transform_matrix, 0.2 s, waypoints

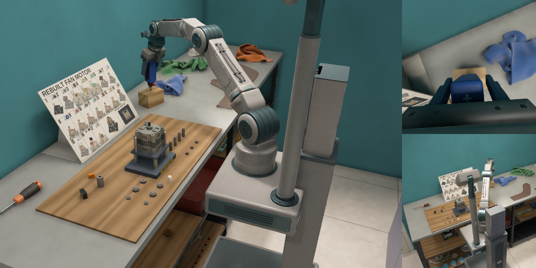R 681 -393 171, 32 -11 -94, -33 -94 0, 66. Base. Camera -165 1176 827, 30 -82 -49, -93 -36 2
matrix: 0.890 -0.328 0.316 0.681 -0.310 -0.945 -0.105 -0.393 0.333 -0.005 -0.943 0.171; gripper: 0.066
base: 0.000 0.000 0.000

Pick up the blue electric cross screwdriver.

matrix: 0.890 -0.328 0.317 0.682 -0.310 -0.945 -0.105 -0.393 0.334 -0.005 -0.943 0.168
